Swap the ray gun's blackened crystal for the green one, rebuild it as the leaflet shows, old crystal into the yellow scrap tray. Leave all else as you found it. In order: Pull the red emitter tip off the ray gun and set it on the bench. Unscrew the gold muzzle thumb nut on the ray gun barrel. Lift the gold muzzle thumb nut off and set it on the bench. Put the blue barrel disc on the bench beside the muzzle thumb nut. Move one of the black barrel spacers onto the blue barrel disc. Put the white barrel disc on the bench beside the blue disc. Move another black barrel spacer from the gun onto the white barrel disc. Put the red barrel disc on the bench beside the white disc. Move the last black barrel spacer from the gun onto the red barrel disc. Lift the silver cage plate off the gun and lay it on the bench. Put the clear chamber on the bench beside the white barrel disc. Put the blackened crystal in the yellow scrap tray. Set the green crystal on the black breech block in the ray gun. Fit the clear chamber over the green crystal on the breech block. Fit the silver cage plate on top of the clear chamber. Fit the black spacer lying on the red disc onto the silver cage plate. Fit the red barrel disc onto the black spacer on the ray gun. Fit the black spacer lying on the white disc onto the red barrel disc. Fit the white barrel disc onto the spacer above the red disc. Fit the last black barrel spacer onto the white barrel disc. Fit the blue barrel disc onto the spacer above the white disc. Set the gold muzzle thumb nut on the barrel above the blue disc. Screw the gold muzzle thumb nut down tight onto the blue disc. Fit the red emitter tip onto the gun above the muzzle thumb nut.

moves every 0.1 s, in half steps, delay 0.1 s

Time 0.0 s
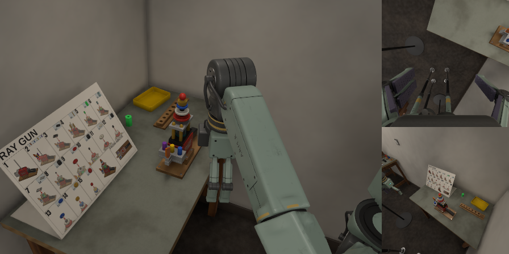C537 R518622369500600500500500600120e546597291

hold
R500494500
R500480500e500482500
R500464500e500464500
R500452500e500454500
R500452500e501454501
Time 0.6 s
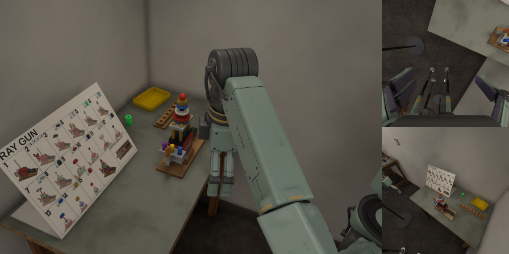C537 R518615369500600500500500600120e546591291

R500458500e500458500
R500472500e498466496
hold
hold
hold
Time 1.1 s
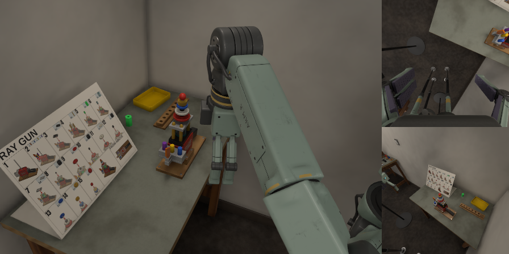C537 R518609369500600500500500600120e545584290

hold
hold
hold
B501497497
B503492492
B505486487
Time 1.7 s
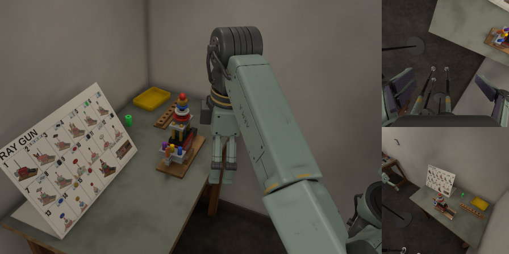C537 R518609371500600501501499600120e545584293

B507480483
B508475479
B509471475
B510468472
B512465469
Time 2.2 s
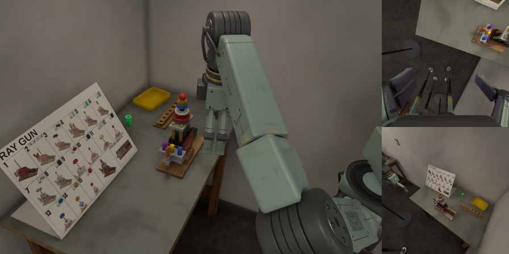C537 R517609393500600501508499600120e539584310

B513462466
B513460464
B513457462
B513456462
B514456462
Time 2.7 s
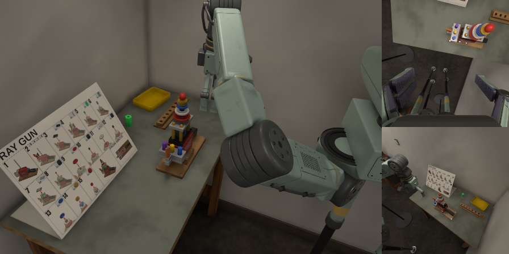C537 R519609437500600500522500597120e529584355

B514457461
B513457462
B513459464
B512462467
B512465468
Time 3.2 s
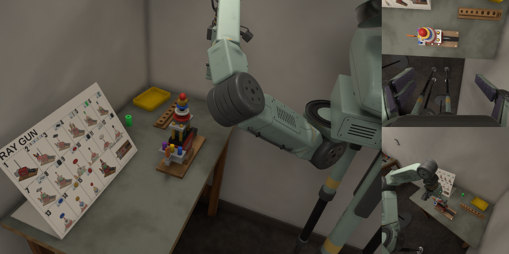C537 R527609478500600500535500594120e526584395

B510468471
B509472475
B508476479
B507481484
B505486488
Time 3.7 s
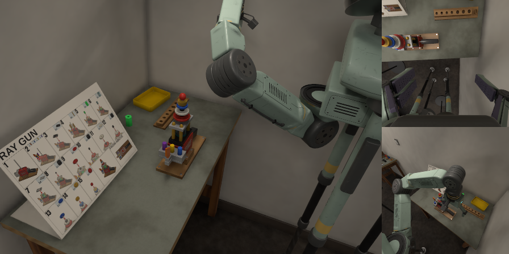C537 R536609504500600500544500590120e527584421

B503492492
hold
hold
hold
E507501
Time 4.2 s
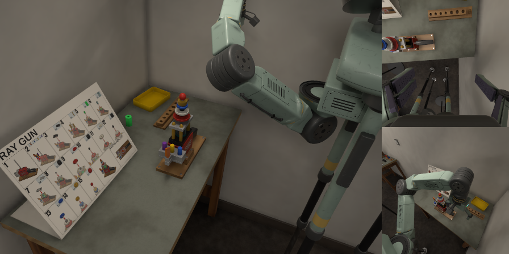C537 R537609507500600500545500589120e527584425

E527505
E558510
E591516
E620521
E640525
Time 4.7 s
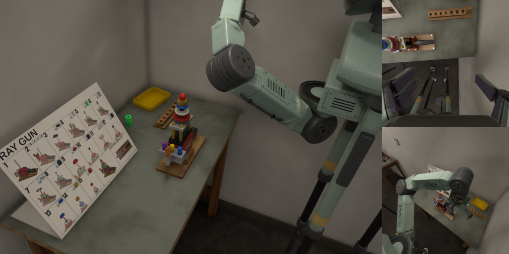C537 R537609507500600501545500589120e527584425

E648527
E646527
E631524
E608519
E575513
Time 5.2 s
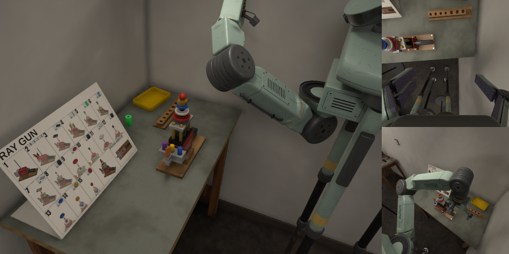C537 R537609507500600501545500589120e527584425

hold
hold
hold
hold
hold
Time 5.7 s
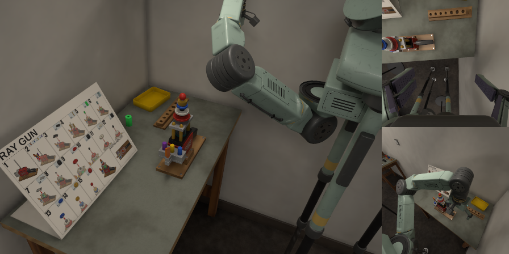C537 R537609507500600501545500589120e527584425

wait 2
R491502489500500500495
R480506476500500500483
R464510459
R451512446500500500474
R446512441
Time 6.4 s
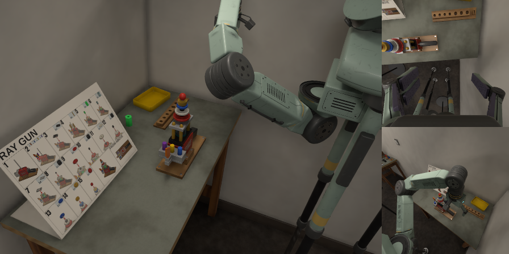C537 R530611500500600501545499589101e526589418

R446514439498500500478e503530447
R446514439498500500500e507526449
R446514439498500500483e513520451
R446514439e517516450
R448512441500500500479e522510452
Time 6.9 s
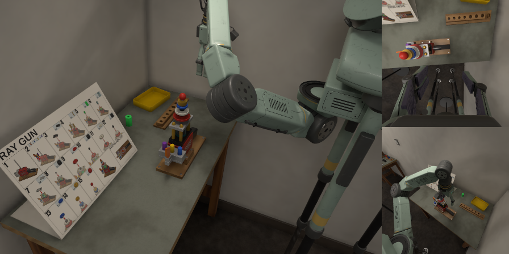C537 R515614483500600500545500589069e528596404

R453512448e524502458
R457512452500500500486e531490461
R457510450e527494467
R453512446498500502487e525500468
R455520452e517508472
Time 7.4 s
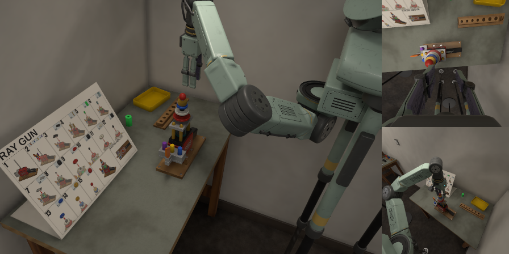C537 R503618469500600500545500589043e535596394

R464528461e510516475
R480538478e504520480
R491542491500500500490e508510483
R498532498e509502489
R500516500
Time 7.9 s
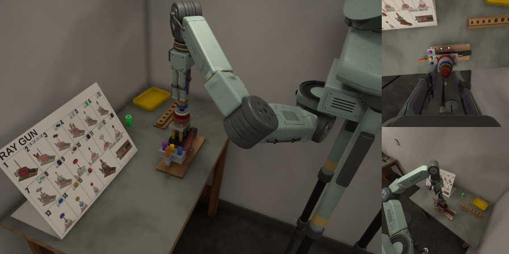C537 R498627463500600500545500589029e537599389

R500506500
hold
hold
R502500500500500500480
hold
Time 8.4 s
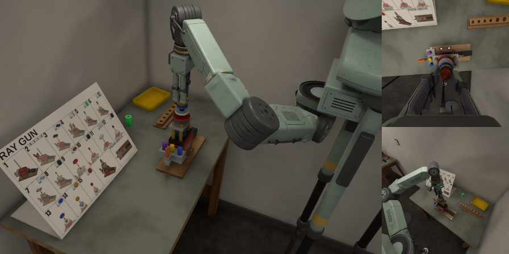C537 R498627463500600500545500589027e537599389

R500500500
hold
hold
hold
hold
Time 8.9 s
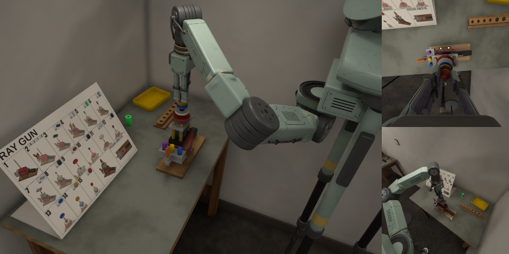C537 R498627464500600500545500589021e537599389

hold
R498498498
R500494496
R500486496
R500478496
R500470498
R500466498
R500478498
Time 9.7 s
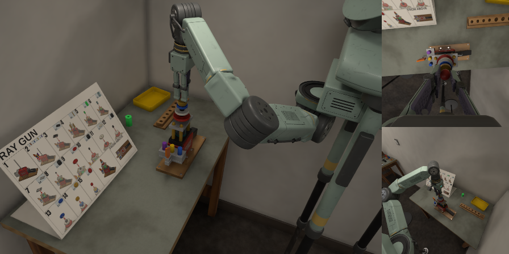C537 R498624463500600500545500589021e537597390

hold
R498502500
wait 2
R500500500
hold
R500500502
hold
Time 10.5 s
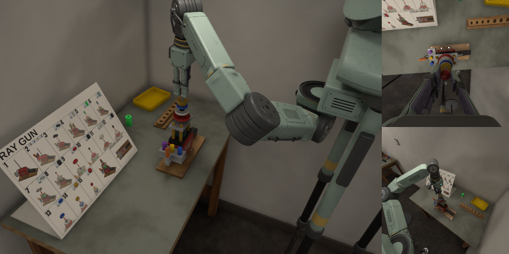C537 R498622463500600500545500589021e537597390

hold
hold
R506490503
R515480509500498500500
R538484523500496500500
